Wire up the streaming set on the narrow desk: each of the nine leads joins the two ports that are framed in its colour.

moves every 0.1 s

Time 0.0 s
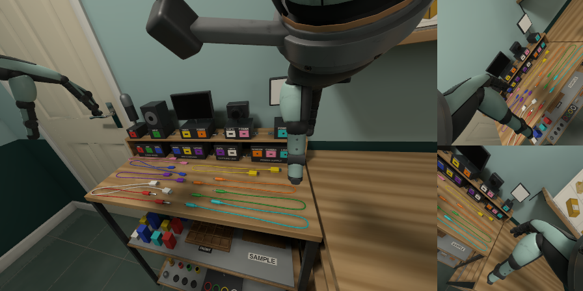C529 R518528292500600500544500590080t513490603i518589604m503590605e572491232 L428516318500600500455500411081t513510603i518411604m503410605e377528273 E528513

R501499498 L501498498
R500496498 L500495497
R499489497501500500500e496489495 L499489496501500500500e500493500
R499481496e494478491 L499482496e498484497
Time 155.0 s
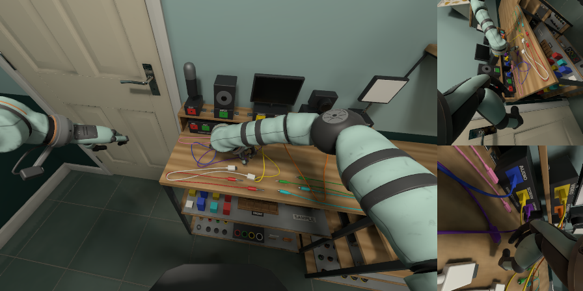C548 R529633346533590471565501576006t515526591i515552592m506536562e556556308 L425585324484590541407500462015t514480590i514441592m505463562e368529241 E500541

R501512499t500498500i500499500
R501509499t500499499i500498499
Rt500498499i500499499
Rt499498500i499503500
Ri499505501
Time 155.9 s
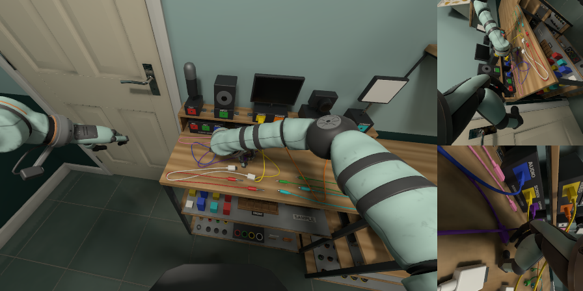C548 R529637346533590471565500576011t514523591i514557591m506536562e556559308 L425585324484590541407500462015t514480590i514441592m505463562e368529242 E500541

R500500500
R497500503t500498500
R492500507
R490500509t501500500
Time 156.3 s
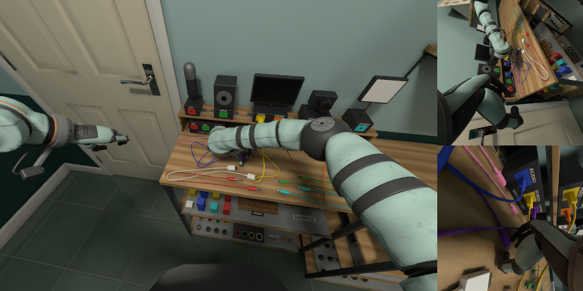C548 R526637349533590471565500576013t514521590i514558592m506536562e553560308 L425585324484590541407500462015t514480590i514441592m505463562e368529242 E500541

R489500509t500501500
R489500508t500501500
R491500507t500502499i500498499
Rt500504499i501495499m500500498
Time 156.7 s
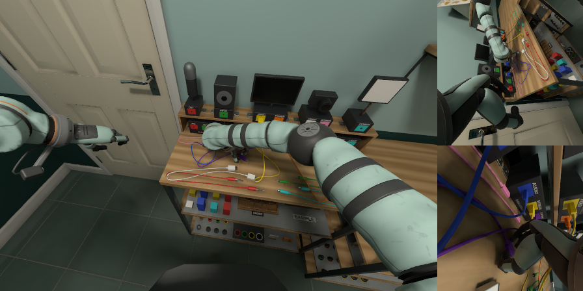C548 R523637352533590471565500576012t514522590i514558591m506536562e547563306 L425585324484590541407500462015t514480590i514441592m505463562e368529242 E500541

R499500500t500506498i501493498m500500497
hold
Rt501504499i501496499m500500497
R501499499t501503499i501497499m500500497
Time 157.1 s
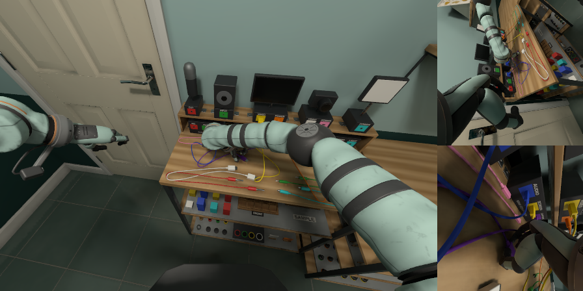C548 R522637352533590471565500576005t515527589i515553590m506536558e546563306 L425585324484590541407500462015t514480590i514441592m505463562e368529241 E500541

Rt501503499i501496499
Rt500504499m500500497
hold
Ri500495499m500500497
Rt500505499
R501494499t501509496i501491496m500501499
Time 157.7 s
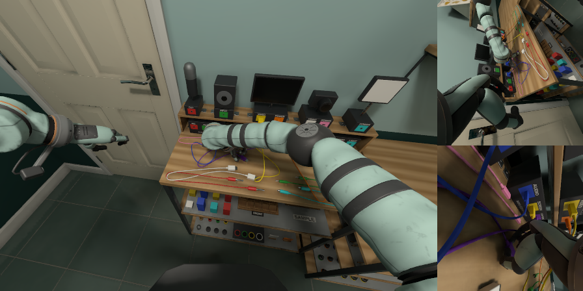C548 R522637352533590471565500576004t514528590i515552591m506536554e546563306 L426585324484590541407500462015t514480590i514441592m505463562e368529241 E500541

R501486498t502516492i503485492m500501499
R503476496500499500500t502515492i503486492
R505469492500497500500t502511495i502490495m500501499
R508467489500492500500t501509496i501492496m500501499
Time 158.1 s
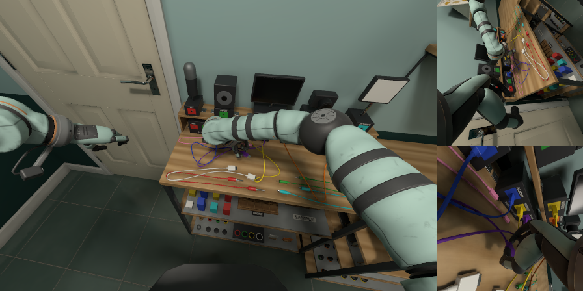C548 R523627350534590473562500578005t515528590i515552591m506538553e551556308 L426585323484590541407500462015t514480590i514441592m505463562e368529241 E500541

R510470485500483500500t501510495i502490495
R512474481500477500500t501512494i502488494
R515476479500476500500t502514493i503487493
R519479479500476500500t502516492i503485492e545487493
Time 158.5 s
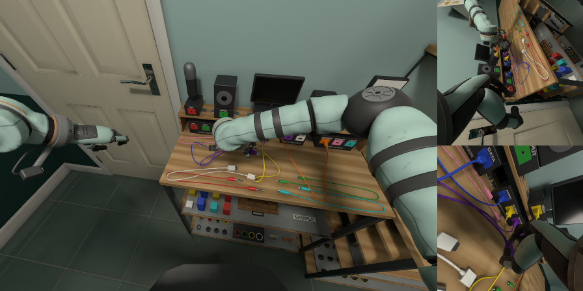C548 R529616343541590487533499594004t515528590i518552591m506538553e566544308 L426585324484590541407500462015t514480590i514441592m505463562e368529241 E500541

R522482481500475500500t502517491i503484491
R526486482500475500500
R529490484500475500500t503517490i502483489
R531493486500476500500i504483490
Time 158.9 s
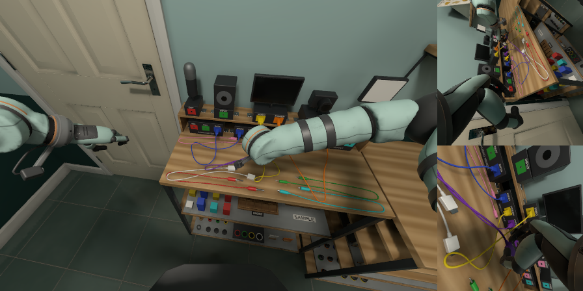C548 R540611337543590504495498600005t515528590i515552591m506538553e588542302 L425585324484590541407501462015t514480590i514441592m505463562e368529241 E500541

R532495488500476500500
R532497490500476500500
R533497492500475500500
R534498495501475500500
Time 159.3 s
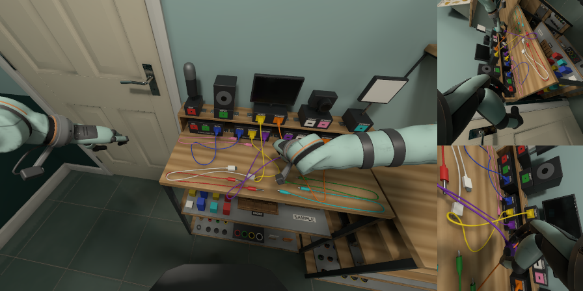C548 R552610334539590517463498593005t515528590i515552592m506538553e611542286 L425585324484590541407500462015t514480590i514441592m505463562e368529241 E500541

R533500498501475500500
R533502502500475500500
R532503506500475500500
R529505511500475500500
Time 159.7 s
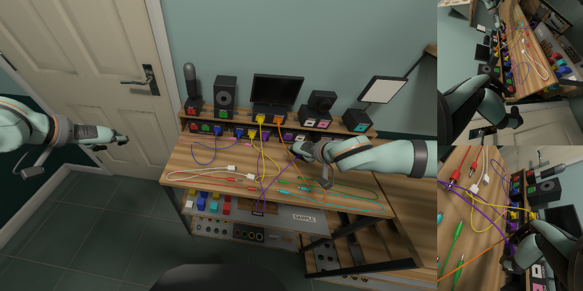C548 R568612336529590533428498569005t515528590i515552592m506538553e623538268 L425585324484590541407500462015t514480590i514441592m505463562e367529242 E500541

R524507516500475500500
R516508519500476501500e492486509
R506509518500480502500e480477526
R500508519502484501500
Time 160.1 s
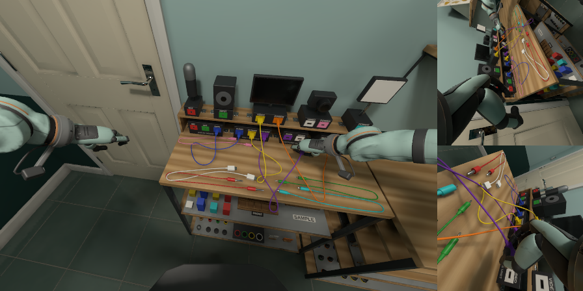C548 R573616345515590540410496543005t515528590i515552592m506538553e620531270 L425585324484590541407500462015t514480590i514441592m505463562e367529242 E500541

R503505521503484500500t502515492i503486492e457466543
R504504522502482499500t501510495i502490495m500500499e461482539
R501509520500482499500t501508496i502492496e473505531
R498517520499488499500t501509495i502491495e483520525
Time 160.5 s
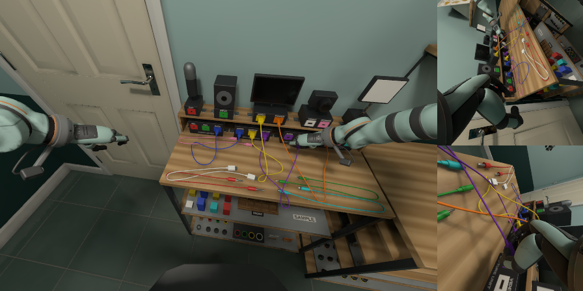C548 R574620355505589545402496518005t515528590i515552592m506538552e606524286 L425585324484590541407500462015t514480590i514441592m505463562e368529241 E500541

R496519520499494500500t501511494i502489494e488526520 Le500502502
R494518517t501513493i502487493m500500501e491525515
R494515514t501515492i502486492e494523511
R497508511501500500500t502517490i503484490e495515507
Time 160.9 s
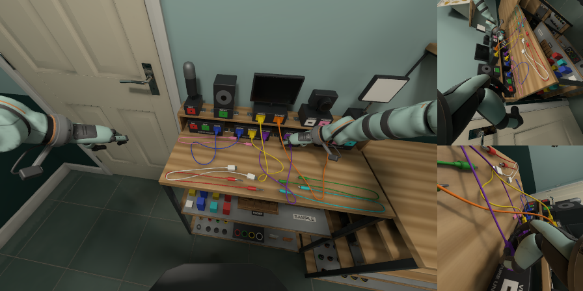C548 R571627362503590544401496515004t515528590i518552592m506538553e602534292 L425584323484590541407500462015t514480590i514441592m505463562e368529241 E500541

R500502507t502515492i501485491e498511504
Rt502512494i499488493e498504502
Rt502508497i500492496m500500499
Rt502508496
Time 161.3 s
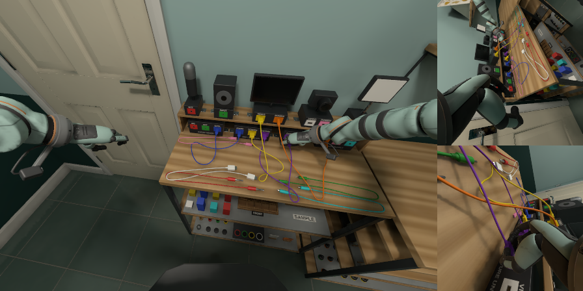C548 R571628364503589545401496515004t515528590i517552592m506538552e601536293 L425585323484590541407500462015t514480590i514441592m505463562e368529241 E500541

hold
hold
hold
hold
